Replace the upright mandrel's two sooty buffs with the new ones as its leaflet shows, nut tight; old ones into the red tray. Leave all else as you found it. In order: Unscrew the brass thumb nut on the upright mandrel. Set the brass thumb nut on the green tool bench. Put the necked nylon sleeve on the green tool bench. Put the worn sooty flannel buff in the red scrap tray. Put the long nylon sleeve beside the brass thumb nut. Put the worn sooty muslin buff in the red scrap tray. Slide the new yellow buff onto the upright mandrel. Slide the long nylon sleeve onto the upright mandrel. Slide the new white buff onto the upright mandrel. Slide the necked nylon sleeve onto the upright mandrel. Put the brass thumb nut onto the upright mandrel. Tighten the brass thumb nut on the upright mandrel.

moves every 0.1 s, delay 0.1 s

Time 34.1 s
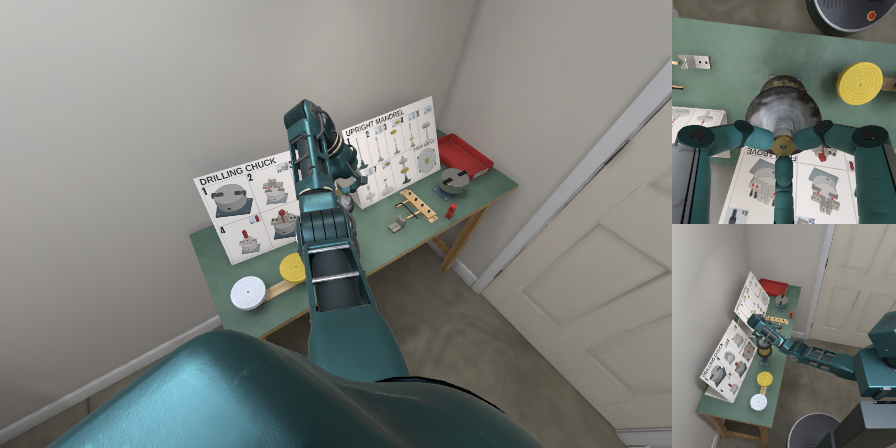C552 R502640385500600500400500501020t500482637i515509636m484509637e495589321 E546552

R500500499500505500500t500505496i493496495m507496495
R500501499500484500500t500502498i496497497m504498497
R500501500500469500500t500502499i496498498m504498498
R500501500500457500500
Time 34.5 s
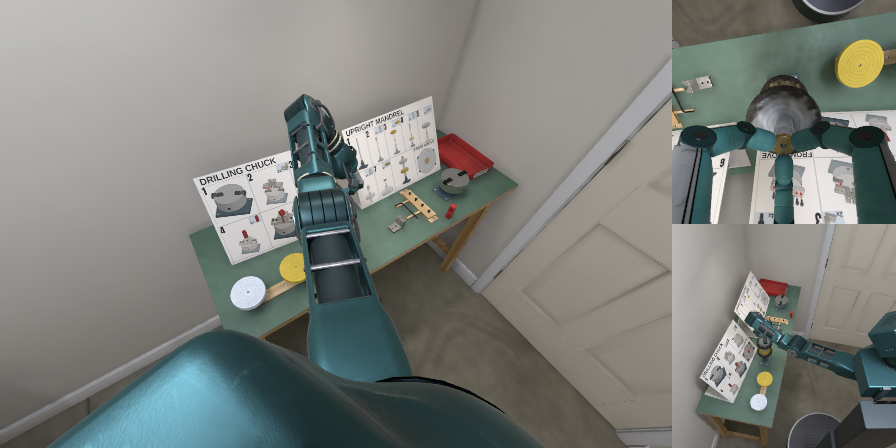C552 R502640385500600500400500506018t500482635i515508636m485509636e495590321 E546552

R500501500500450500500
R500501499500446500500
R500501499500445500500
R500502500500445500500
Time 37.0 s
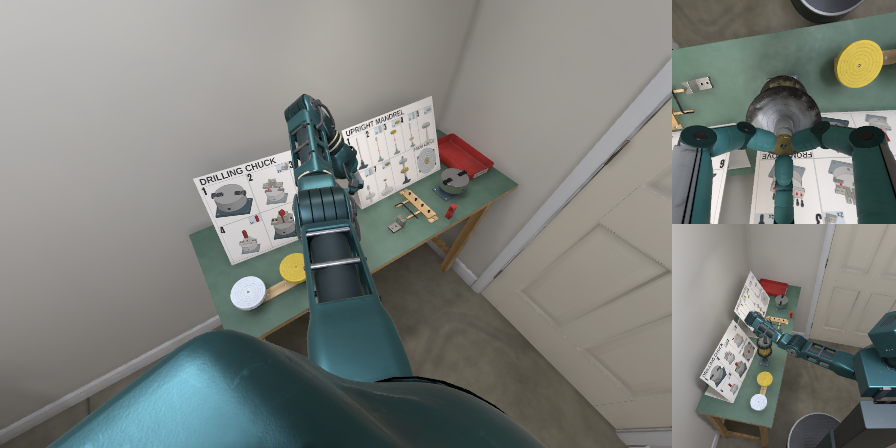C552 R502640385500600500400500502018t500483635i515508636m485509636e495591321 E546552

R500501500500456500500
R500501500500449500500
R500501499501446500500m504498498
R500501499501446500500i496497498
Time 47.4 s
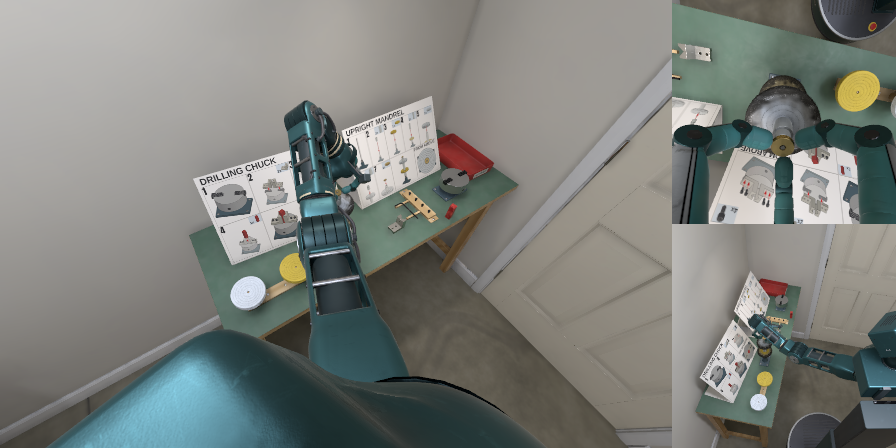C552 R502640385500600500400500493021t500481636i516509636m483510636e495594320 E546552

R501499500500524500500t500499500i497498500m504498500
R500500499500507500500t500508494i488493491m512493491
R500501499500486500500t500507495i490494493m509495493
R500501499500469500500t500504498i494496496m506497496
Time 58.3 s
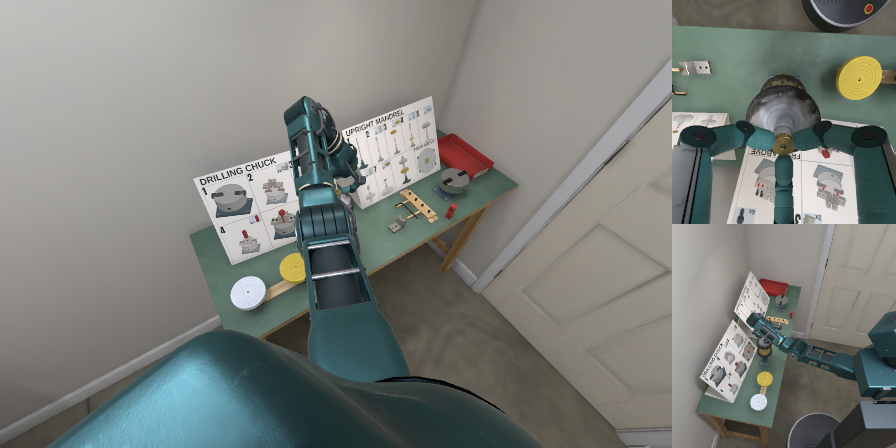C552 R502639385500600500400500506019t500482637i515509636m484509636e495589321 E546552

R500500499500507500500t500502498i496498498m504498498
R500501499500485500500t500503498m505497497
R500501500499469500500
R500501500500457500500i496498498
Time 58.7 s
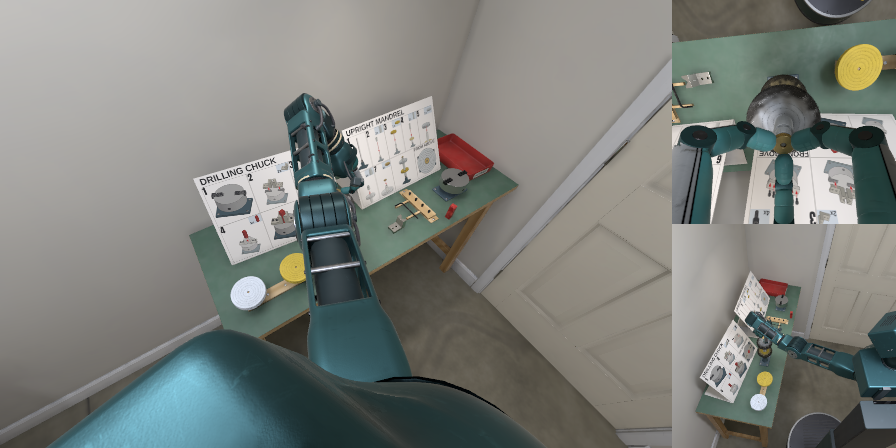C552 R502639385500600500400500493018t500482636i515508636m485509636e496593320 E546552

R500501499500450500500t500504498i495497497m505497497
R500501499500446500500
R500501499500445500500t500505498i494496496m506496496
R500501499500445500500t500505497m507496495
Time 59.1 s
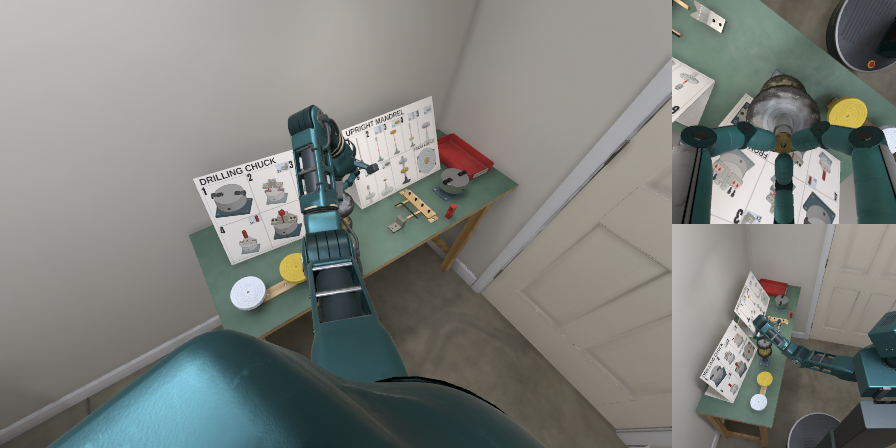C552 R502639385500600499430499428018t500482636i514508636m485509636e499608313 E546552

R500501500501446500500
R500501500501460500500t500502499i497498498m503498498
Rt500499500i501500500m499500500
R500501500500511500500
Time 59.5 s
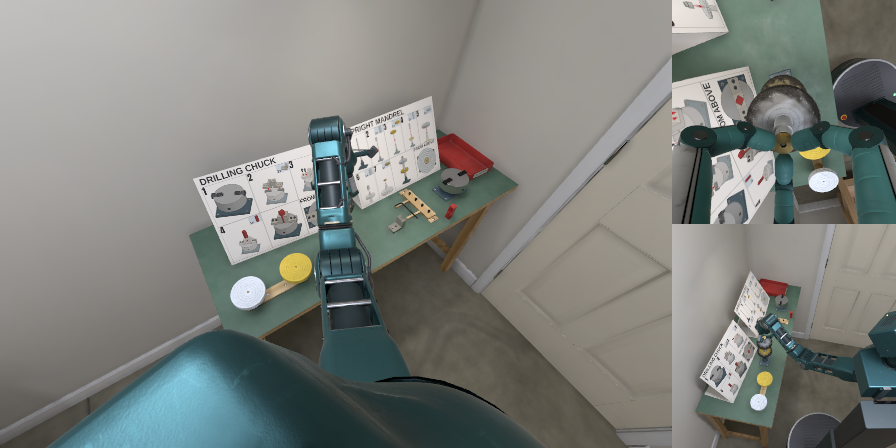C552 R502639385500600500477500403018t500482636i515508636m485509636e503613310 E546552

R500501500500535500500t500498500i502501500m498501500
R500501500500549500500t500497500i503502500m497501500
R500500500500553500500t500495500i504502500m496502500
R499500500500554500500t500497500
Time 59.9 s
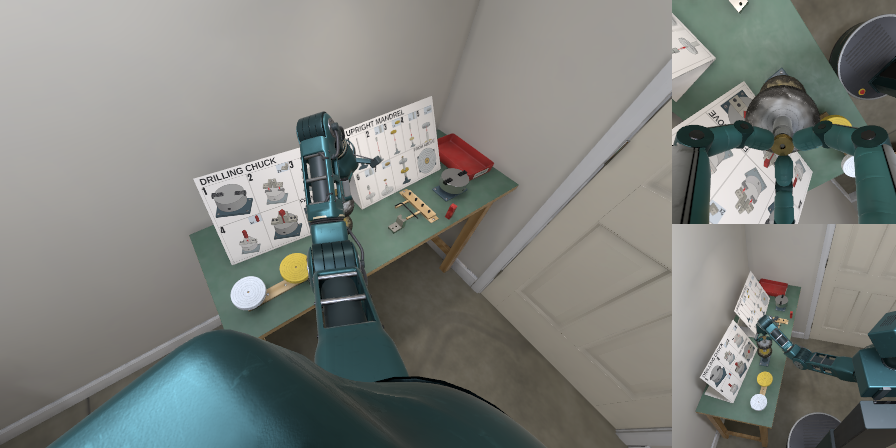C552 R502639384500600500426499433025t500479636i517510636m482510636e498608313 E546552

R500499501500554500500t500502501i499500501m500500501
R500499501500550499500t500506501i496498501m504498501
R500499501500545499500i496498500
R500500500500534500500t500505500i495497500m505497500
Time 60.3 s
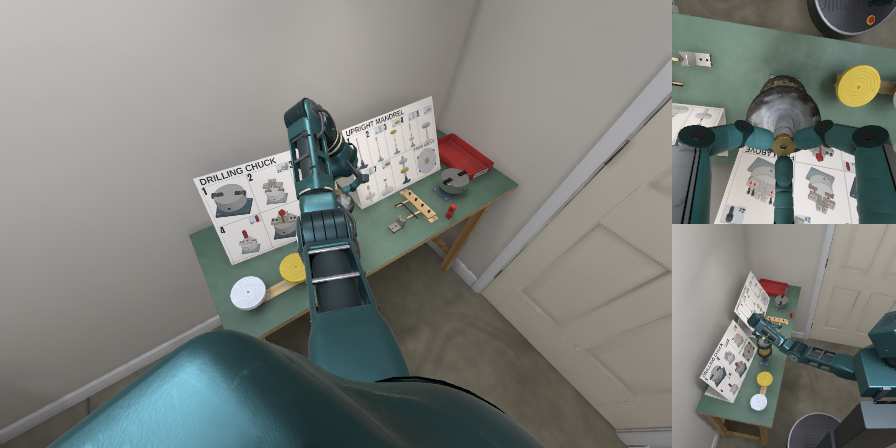C552 R502639385500600500400500499020t500482637i516509637m484509637e495592320 E546552

R500500499500518500500t500503497i495497496m505497496
R500500499500498500500
R500501500500478500500
R500501500500463500500t500502499i497498498m504498497
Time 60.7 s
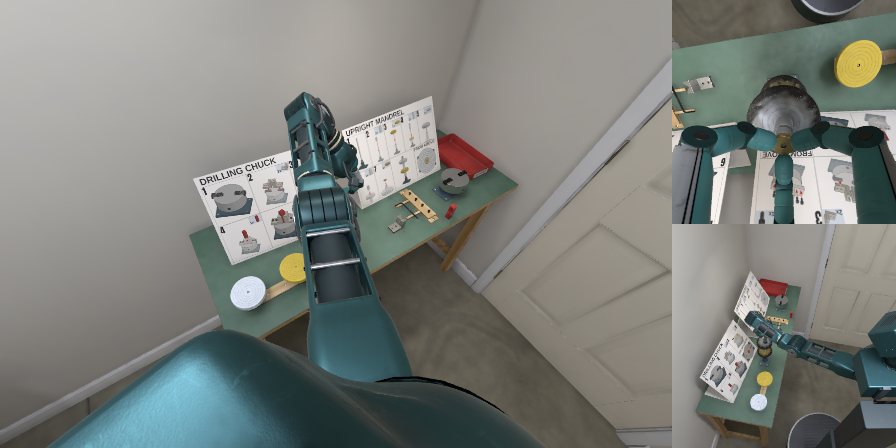C552 R502639385500600500400500501018t500483635i515508636m485509636e496591320 E546552

R500501500500454500500i496498498
R500501500500448500500t500503499i495497497m505497497
R500501500500446500500
R500501499500445500500
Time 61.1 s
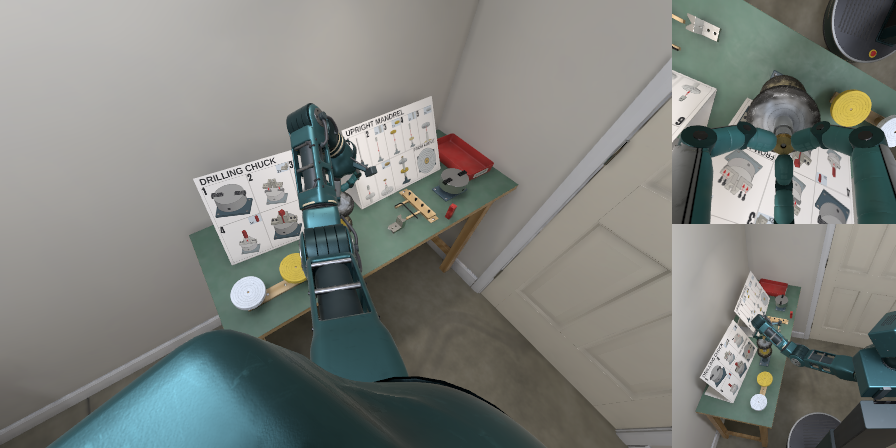C552 R502639385500600499423499437018t500483636i514508636m485509636e498606314 E546552

R500501499501445500500t500504498i494496496m506496496
R500501500501450500500t500503498i496497497m505497497
R500501500501469500500t500501499i499499499m501499499
R500501499500493501500t500499500i501500500m499500500
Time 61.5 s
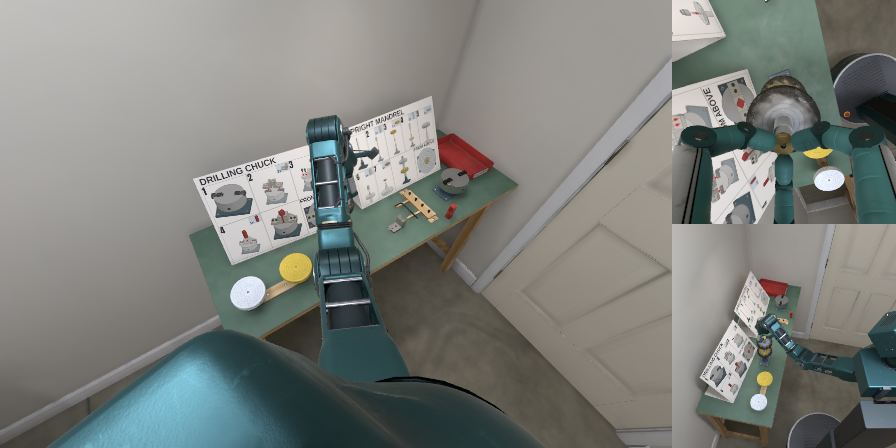C552 R502639385501600500477500403018t500483636i514508636m485509636e503613310 E546552

R500501499500522501500t500498500i502501500m499501500
R499501500500543500500t500498500m498501500
R499500500500552500500t500497500i503502500m497502500
R500499500500553500500t500496500i503502500m497502500
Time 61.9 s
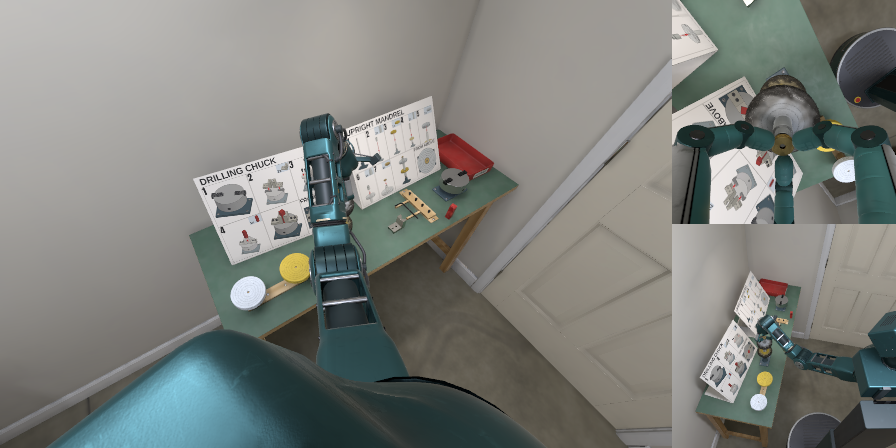C552 R502639384499600500434499425023t500480636i516509636m483510636e499609312 E546552

R500499500500554499500
R500499501500553499500t500504501i497498501m503498501
R500499501500548499500
R500500501500542500500t500505500m504498500
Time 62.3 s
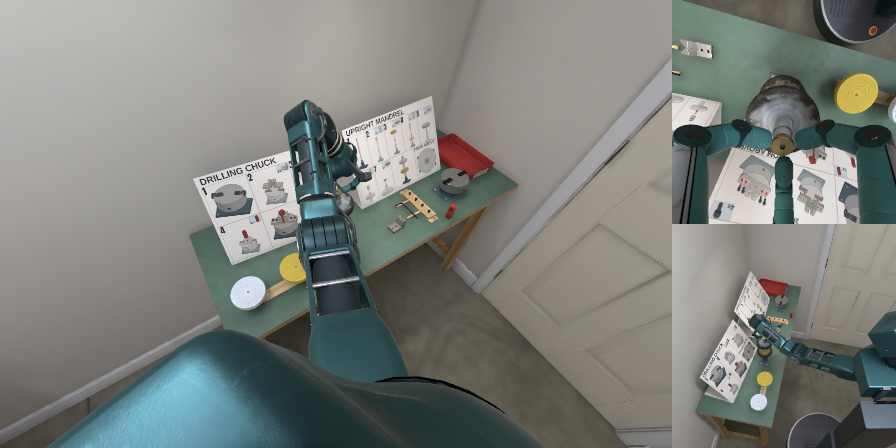C552 R502639385500600500402500482023t500480636i517510636m483510636e496599317 E546552

R500500500500528500500t500504500i496498500m504498500
R501500499500512500500t500503498i495497497m504498497
Rt500502498
Rm504498496
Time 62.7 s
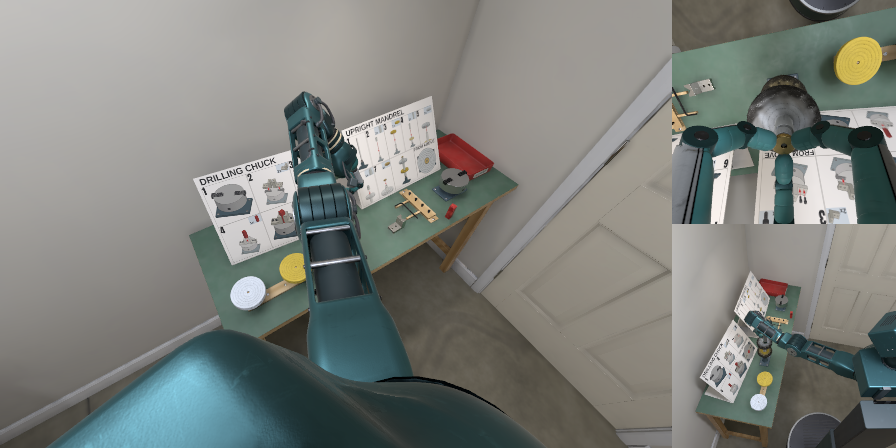C552 R502639385500600500401500515018t500483636i514508637m484509636e496586322 E546552

R500501500
Ri497498497
R500500500500499500500m504498498
R500500500500487500500
R500500500500471500500
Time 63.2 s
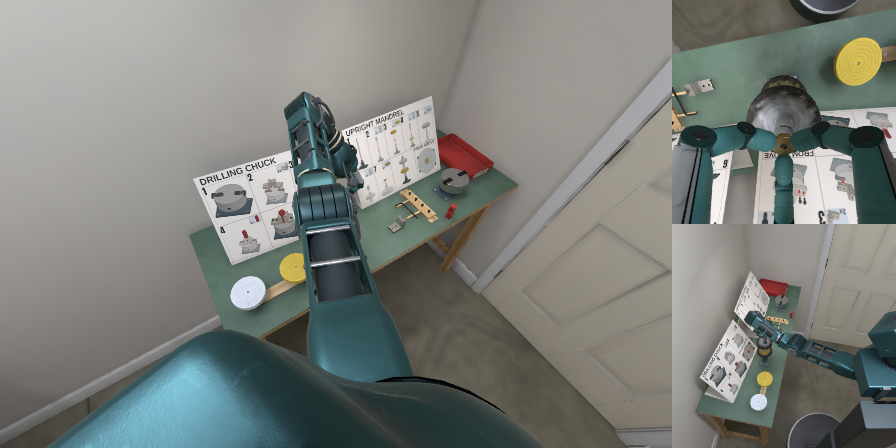C552 R502639385500600500400500508018t500483635i514508636m485509636e495588321 E546552

R500501500500459500500i496498497
R500501500500451500500t500502499i495497497m505497497
R500501500500447500500t500503499m506497497
R500501500500446500500t500503498i494497496m506496496
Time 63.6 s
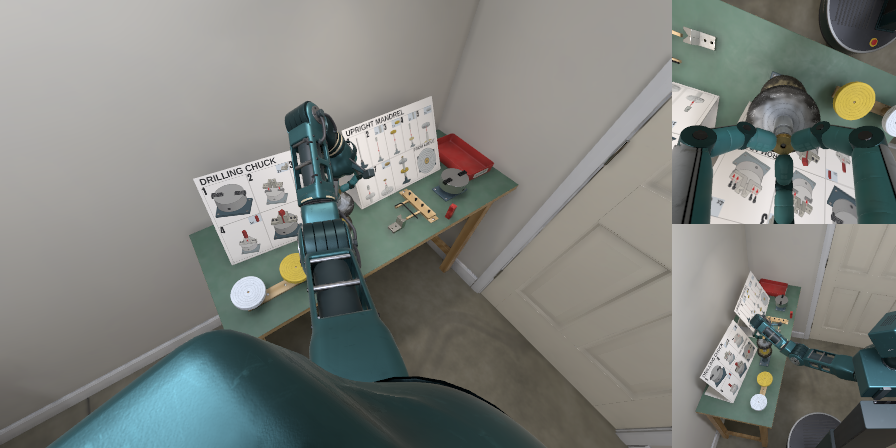C552 R502639385500600500416500446018t500483635i514508636m485509636e497605315 E546552

R500501500500445500500t500504498i493496496m507496496
R500501499500445500500i492496495m508496495
R500501500501457500500t500502499i496498498m504498498
R500501500501478501500t500500499i500500499m501500500
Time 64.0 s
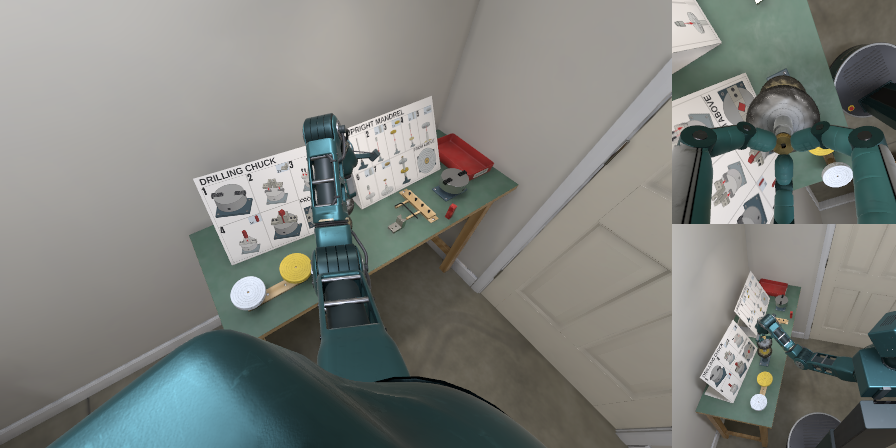C552 R502639385501600500472500404018t500483635i514508636m485509636e502613310 E546552

R500501499500505501500t500499500i501501500m499500500
R500501499500531500500t500498500i502501500m498501500
R499501500500547500500t500497500i503502500m497502500
R499500501500553500500t500497500i503502500m497502500
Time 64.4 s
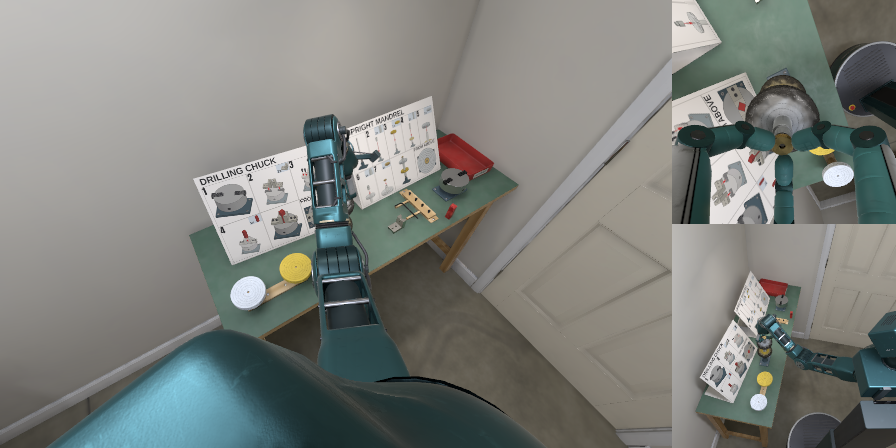C552 R502639384500600500443500418022t500480635i516509636m483510636e500611311 E546552

R499499501500554500500t500497500i503502500m497502500
R500499501500554499500i503502500
R500499500500551499500t500505501i496498501m504498501
R500499500500545500500t500505501i496498500m504498500
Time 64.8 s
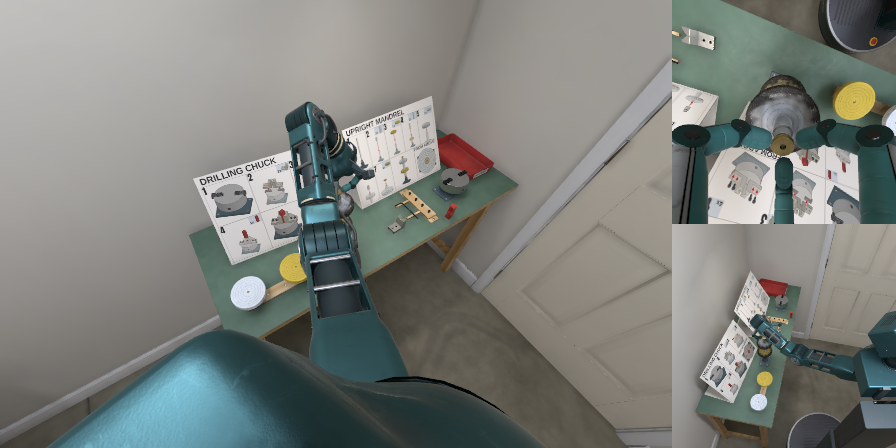C552 R502639385500600500402500480026t500479636i519511636m481511636e496597318 E546552

R500499500500537500500t500505501i496498500m504498500
R501500500500521500500t500499500i496498500m504497500
R500500500500503500500t500502498i496498497m504498497
R500501500500482500500
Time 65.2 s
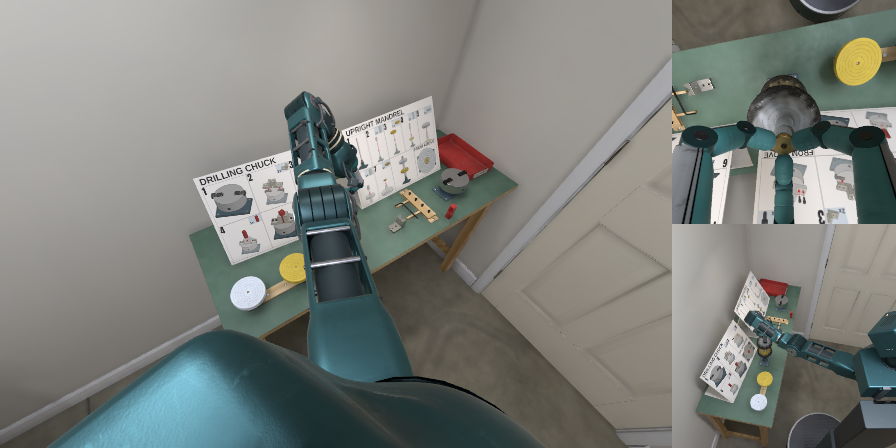C552 R502639385500600500401500513018t500482636i515508636m485509637e495587322 E546552

R500501500500466500500m503498497
R500501500500455500500
R500501500500449500500t500502499i496498498m504498498
R500501499500446500500t500503498i495497497m505497497
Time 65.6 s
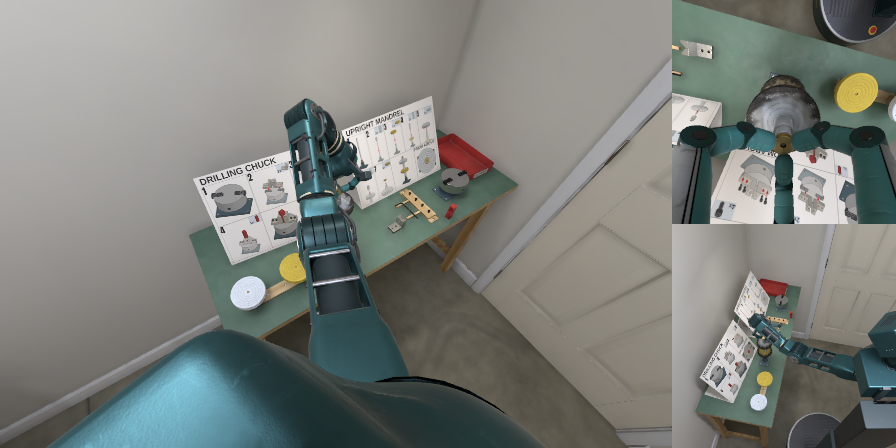C552 R502639385500600500410499456018t500482635i515508636m485509636e496602316 E546552

R500501499500445500500
R500501500501445500500t500504498i494496496m506496496
R500501500501447500500i495497497m505497497
R500501500501465500500t500501499i498499499m502499499
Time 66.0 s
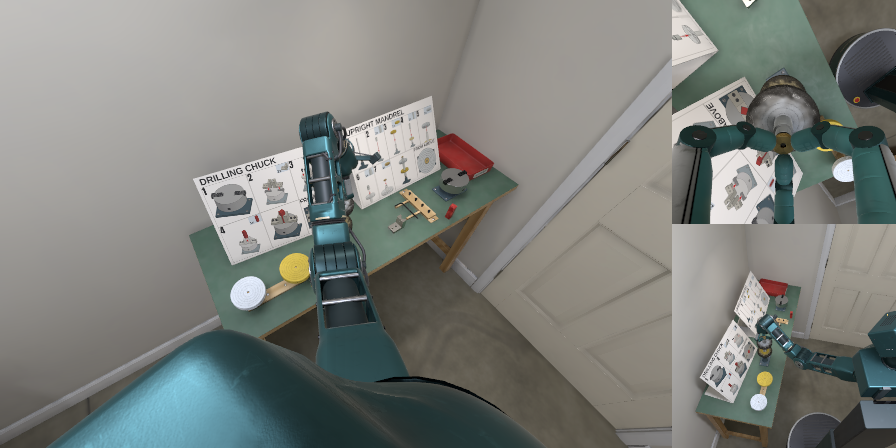C552 R502639385500600500466500406018t500482635i514508636m485509636e502612311 E546552

R500501500500488500500t500499500i501500500m499500500
R500501500500516501500t500498500i501501500m499501500
R500501500500539501500t500497500i502501500m498501500
R500500500500551500500t500497500i503502500m497502500
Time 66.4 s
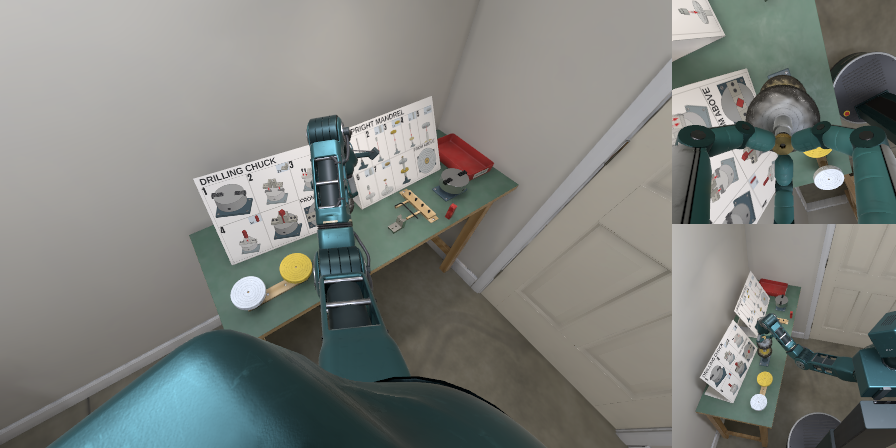C552 R502639385499600499453499412021t500480635i515509636m484509635e501611311 E546552

R500499500500554499500t500497500i503502500m497502500
R499499500500554499500i503502500
R499500501500553499500t500503501i499499501m501499501
R500499501500549499500t500505501i497498501m503498501
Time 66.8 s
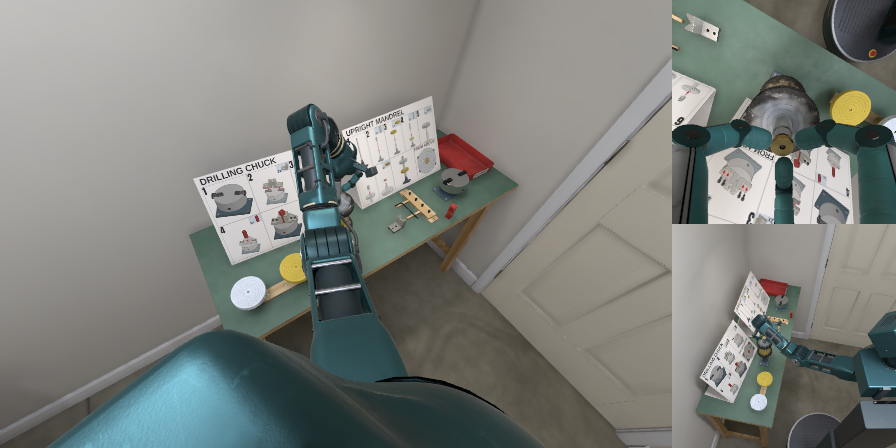C552 R502639385500600500405499470026t500478636i518511636m481511636e496600317 E546552

R500499501500544500500t500505501
R501499500500531500500t500501500i496498500m504498500
R501500499500514500500i499499499m501500499
R500501500500493500500t500502498i496498497m504498497
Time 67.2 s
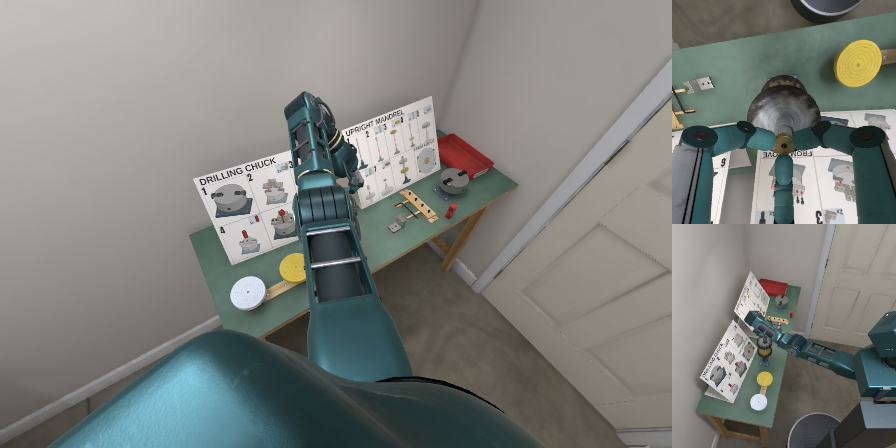C552 R502639385500600500401500514019t500482636i515509637m484509637e495586322 E546552

R500501500500475500500t500503498i495497497m505497497
R500501500500461500500
R500501499500452500500
R500501499500447500500t500503498i495497497
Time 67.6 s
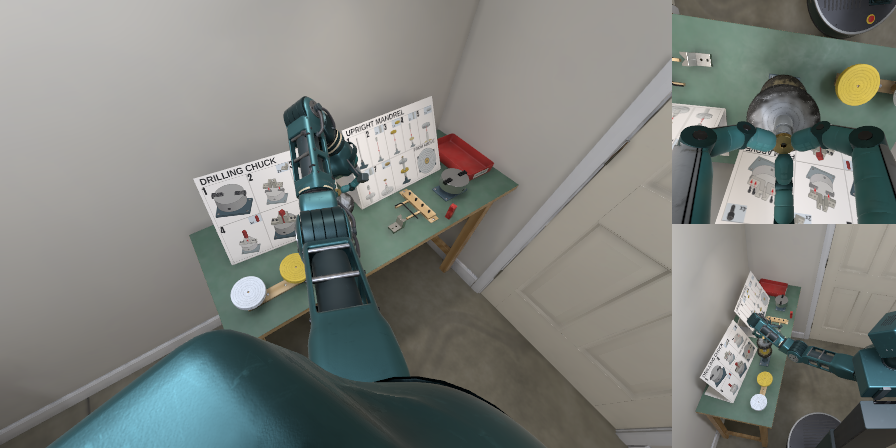C552 R502639385500600500406500467018t500482636i515508636m485509636e496600317 E546552

R501501499500445500500t500504498i494497496m505497497
R501501500500445500500i494496496m506497496
R500501500501445500500t500505497i493496495m507496495
R500501500501454500500t500503498i496497497m504498497
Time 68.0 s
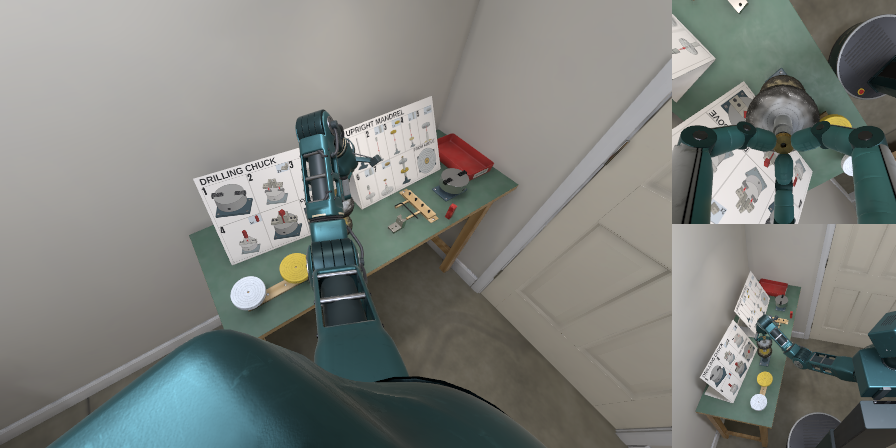C552 R502639385500600499456499410018t500483636i515508636m485509636e501611311 E546552

R500501500501474500500t500501500i499500500m501500500
R500501500500500501500t500499500i501500500m499500500
R500501500500526501500t500498500i502501500m498501500
R500501500500545500500t500497500i503501500m498501500
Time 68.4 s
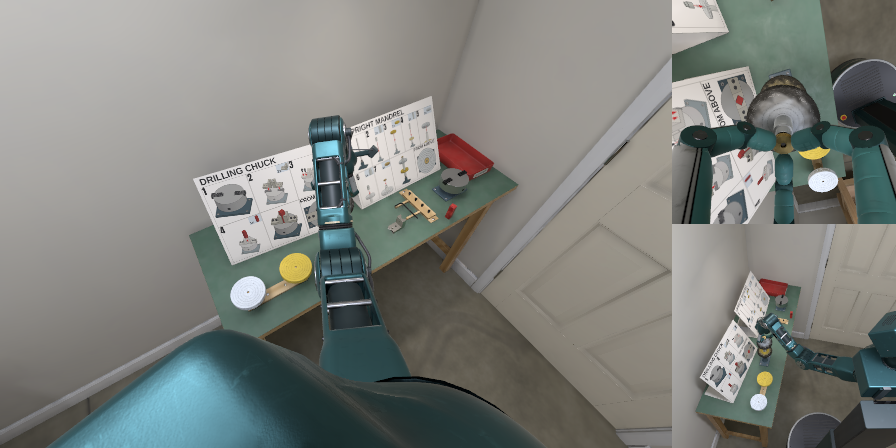C552 R502639385500600500463500407019t500482636i515509636m485509636e502612311 E546552

R499501500500553500500t500497500i503502500m497502500
R499500500500554500500t500496500i503502500m497502500
R500499501500554499500i503502500
R500498501500552499500t500505501i496498501m503498501
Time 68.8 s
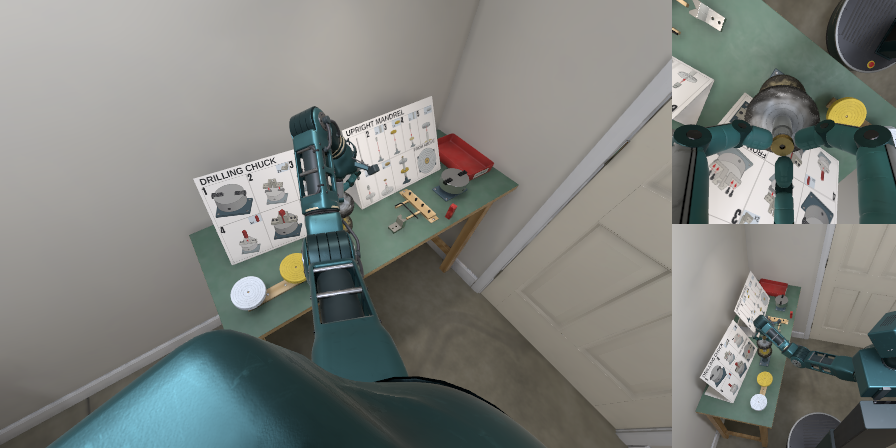C552 R502639385499600500409499459028t500477636i519511636m481511636e497602316 E546552

R500499501500547499500t500506501i496498501
R501499500500540500500i496498500
R501499499500525500500t500499500
R500500499500507500500t500504497i494496496m506497496
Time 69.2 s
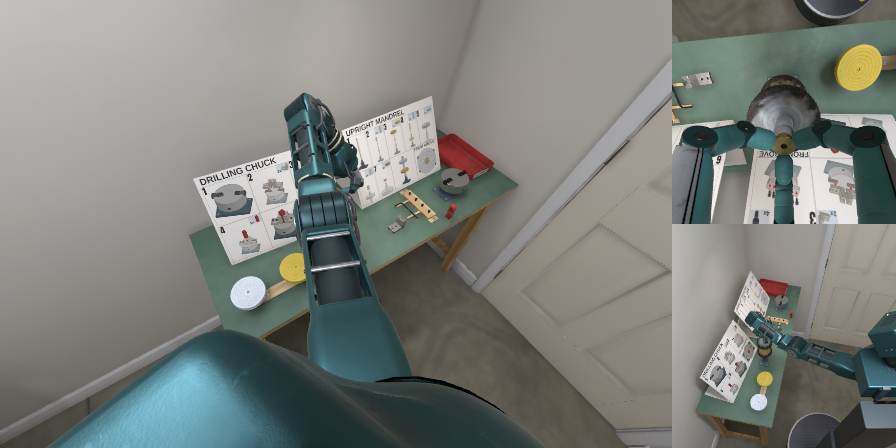C552 R502639385500600500401500513020t500482637i516509637m484509637e496587322 E546552

R500501500500485500500t500502498i495497497m504498497
R500501500500468500500t500503498m504497497
R500501500500457500500
R500501500500450500500i496497497
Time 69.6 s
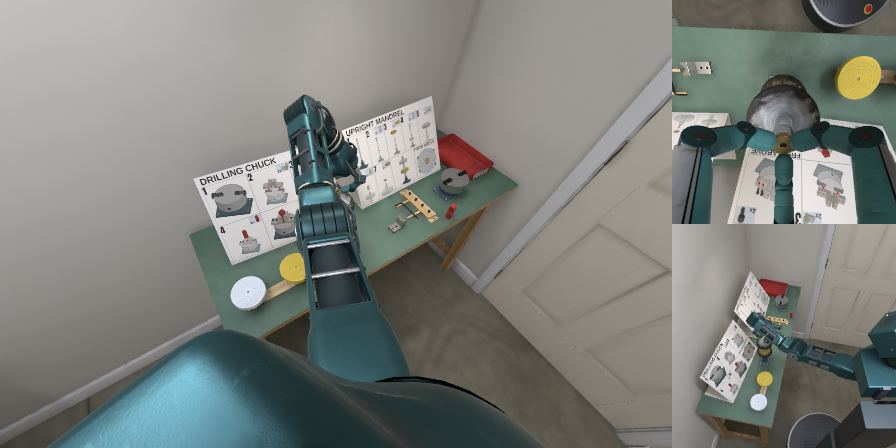C552 R502638385500600500403500478018t500482636i514508636m485509636e496598318 E546552

R500502500500446500500t500504498i495497497m505497497
R500501500500445500500i494497496
R500500500501454500500t500505497i493496496m506496496
R500500500501468500500
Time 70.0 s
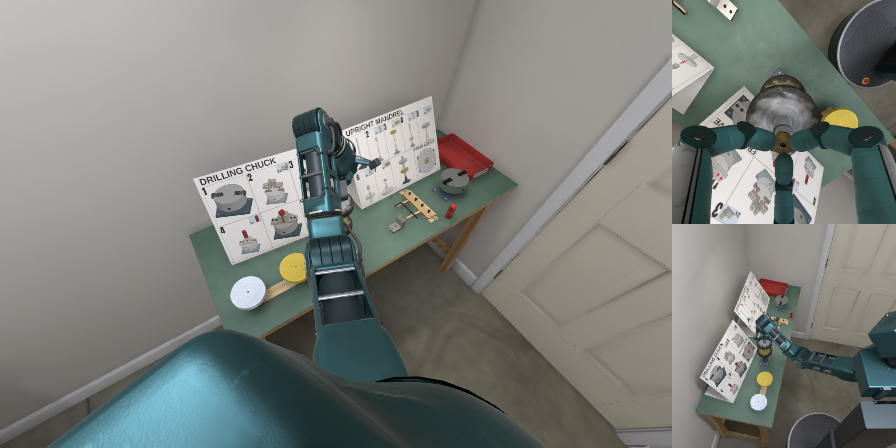C552 R502638385500600499442499419018t500482636i514508636m485509636e499610312 E546552

R500499500501478500500t500506496i492495495m508495495
R500498500500482500500
R500497500500482500500t500507495i491495493m509495494
R500497500501482500500
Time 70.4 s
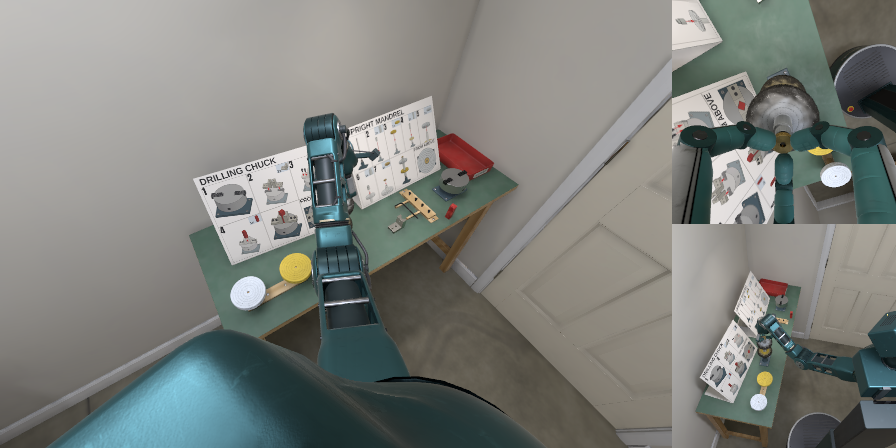C552 R502638384500600499467499406018t500482636i514508637m485509636e502612310 E546552

R500497500501487500500t500509495i489494492m510494493
R500497500
Rt500510494i488493491m511493492
Rt500510493i488492490m512493491
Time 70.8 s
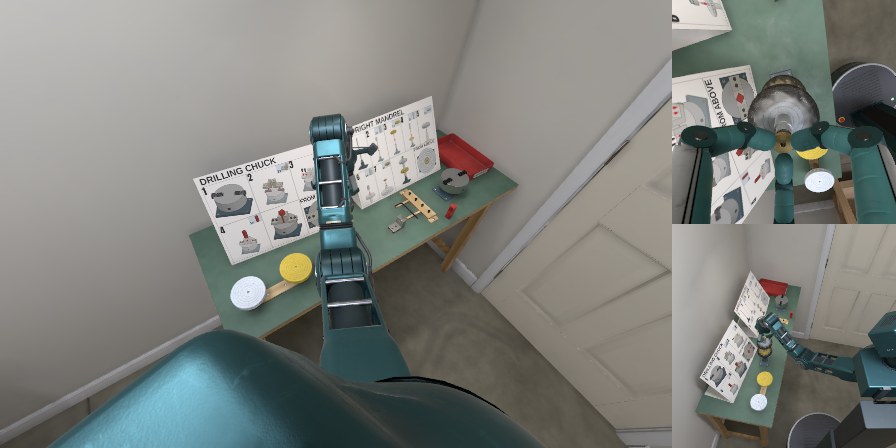C552 R502637385500600500478500402017t500482637i514508636m485508636e503613311 E546552

Ri487492490m512492491
Rt500511492i486492489m513492490
Rm514492490
R501500499t500512491i485491488m514491489
hold
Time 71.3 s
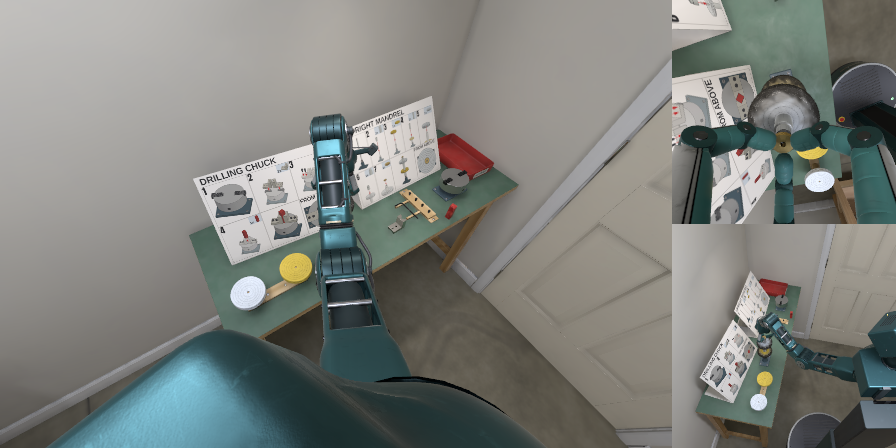C552 R502637385500600500478500402017t500482636i514508636m485508636e503613310 E546552

Rt500513491i484490487m515490488
Rt500514490i483490486m516490487
Ri483489485m517490487
R501499499t500514489i482489484m517489486
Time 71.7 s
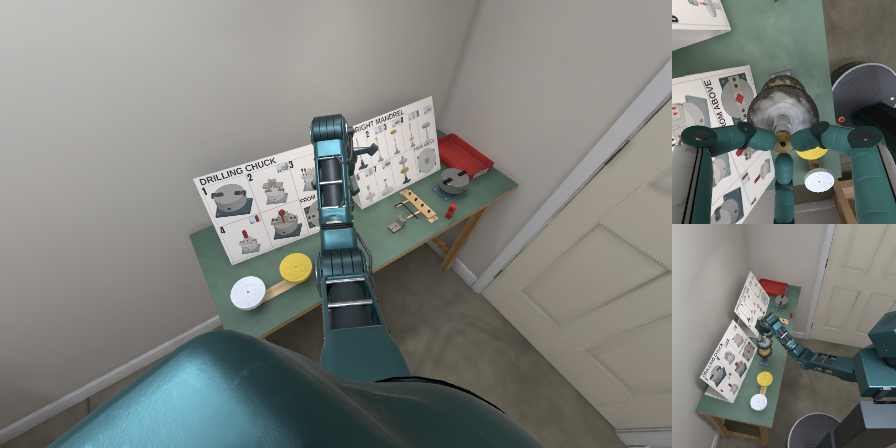C552 R502637385500600500478500402017t500482637i514508636m485508636e503613310 E546552

R503495496t500515489i482489484
R507493491500501500500t500515488i481488483m518489484
R514498484500502500500
R521509477500504500500t500516487i480488482m519488483
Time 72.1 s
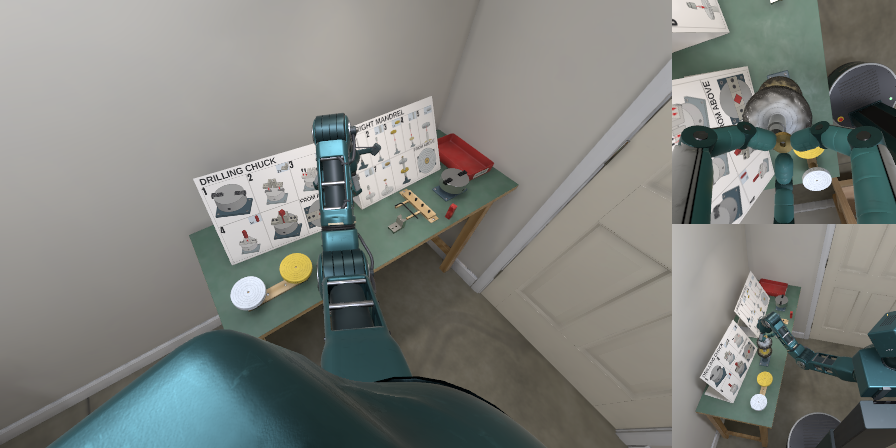C552 R505636381500600500477500403017t500482636i514508636m485508636e505615309 E546552

R527521470500505500500
R528531468500506500500t500517486i479487480m520487482
R525542473499506500500
R521550481499505500500t500518485i478487479m521487481
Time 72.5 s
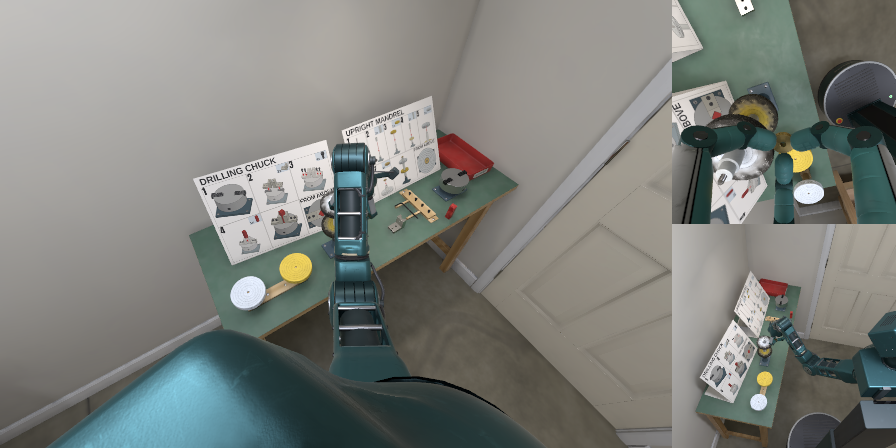C552 R516648369500600501469501405017t500483636i514508636m485509636e510627297 E546552

R518554490499504500500i478486478m522487480
R517555496500504500500
R517555502500503500500i478486479
R515555506501503500500i478487479m521487481
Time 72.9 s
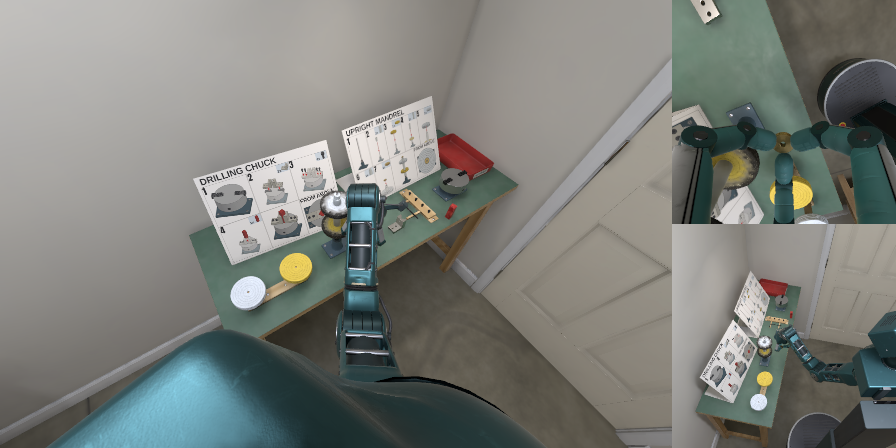C552 R522668366500600500464500407017t500483636i514508636m485509636e512633289 E546552

R508556511m521487481
R502555513500500500500t500518486i479487480m521487482
R498549511
R498543507501499499500
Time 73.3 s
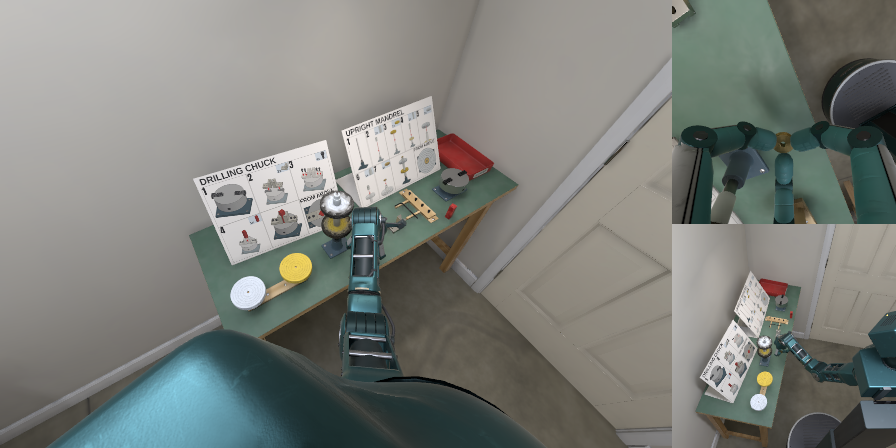C552 R525693371499600499463499407017t500483637i514508636m485509637e513633289 E546552

R498535503t500517486i480487481m520487483
R499525501m519488483
R500515501i480487482m519488483
R500509501t500516487i481488483m519488484
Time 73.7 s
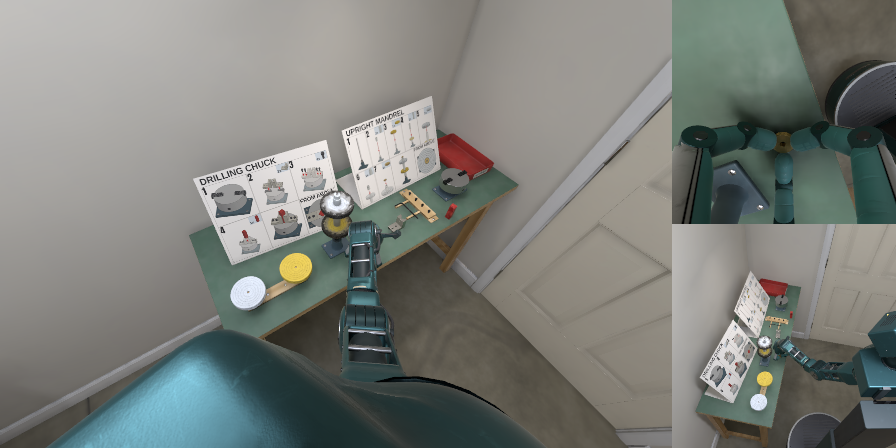C552 R525705372500600499463500407017t500483637i514508636m485508637e513632291 E546552

R500504501i481488483m519488484
Ri480487482m519488484
Rt500517486i480487481m520487483
hold
Rt500512492i486491489m514491490
Rt500503498i496498498m504498498
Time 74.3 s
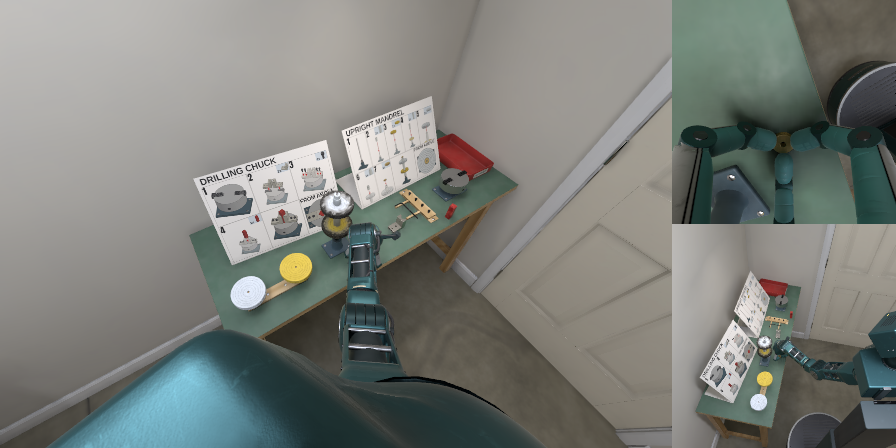C552 R525705372500600500463501407017t500483636i514508636m485509637e513632292 E546552

Rt500499500i501500500m499500500
Rt500498500i501501500m499501500
Rt500497500i502501500m498501500
Rt500497500i503502500m497502500
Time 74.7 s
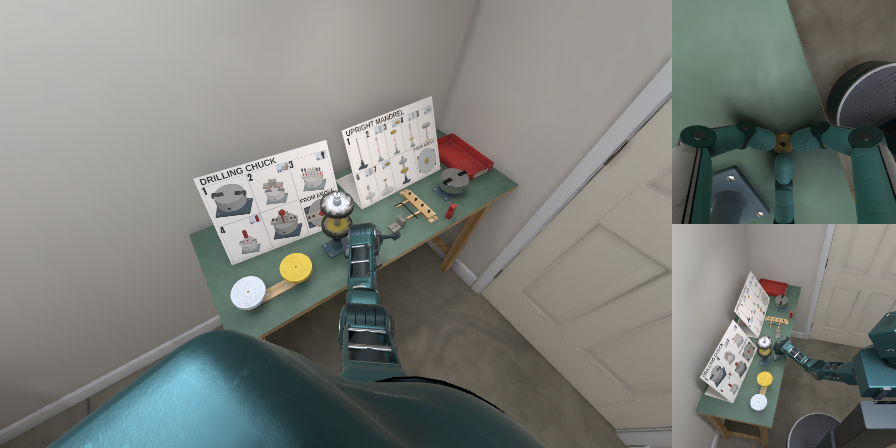C552 R525706372500600500463500407019t500481636i515508636m485509636e513632292 E546552

Rt500494500i507504500m493504500
Rm495503500
Rt500497500
hold
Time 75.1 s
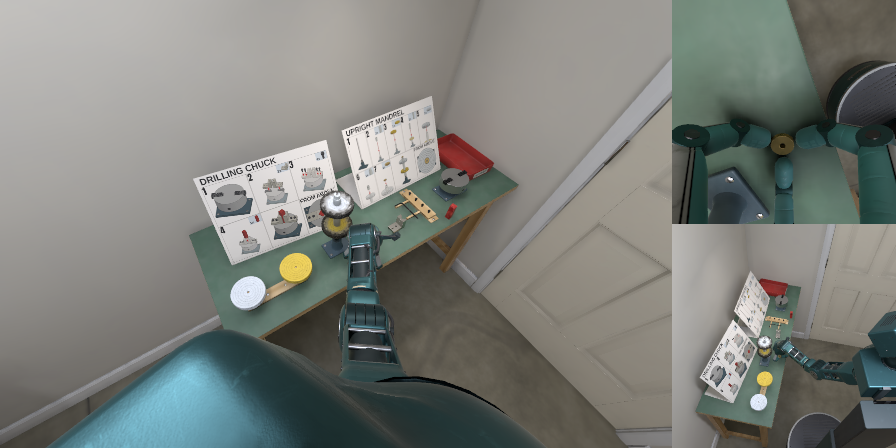C552 R525706372500600500463500407032t500475636i521512636m479512636e513632292 E546552

hold
hold
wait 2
R500488500t500499500m499501500
R500475498t500495500i504502500m496503500
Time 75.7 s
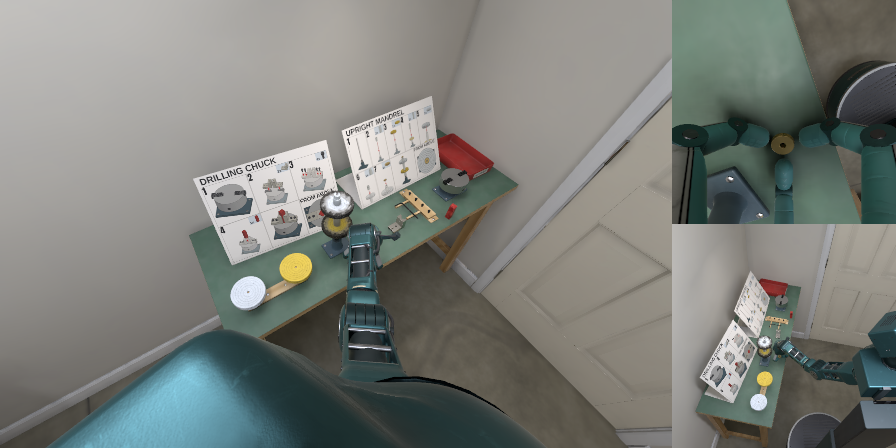C552 R525704372500600500463500407034t500475636i522513636m478512637e513632291 E546552

R499462493500501500500
R499454488
R498449487500501500500
R498448488500502500500
